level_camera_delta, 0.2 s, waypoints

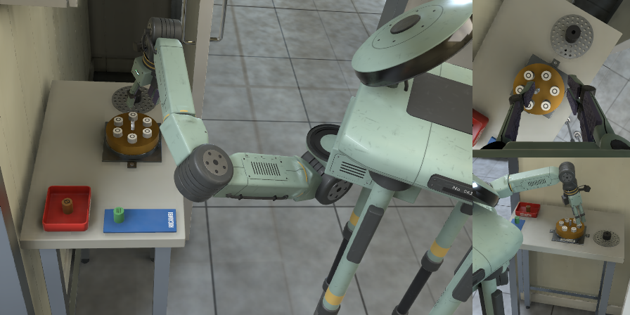R -131 941 1175, -22 95 21, 80 5 60, 58. Camera 1919, 8 69 72, 99 -12 0

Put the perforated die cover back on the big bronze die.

R482498560511450499503
